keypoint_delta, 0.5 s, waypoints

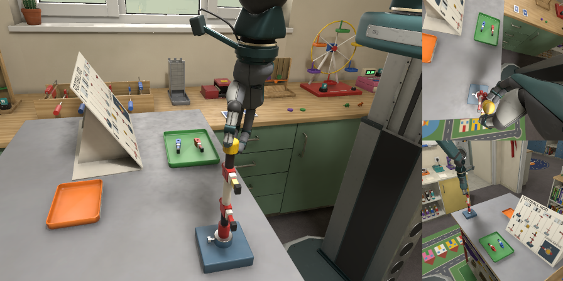R 45 227 421, -23 80 -56, 29 61 74, 38, tips 16 20 125, 24 73 125, 6 73 125. Base. Camera 1282, 2 47 88, 100 -4 0

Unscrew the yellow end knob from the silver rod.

R521500486451509543465493511t499505500i500492500m500491501
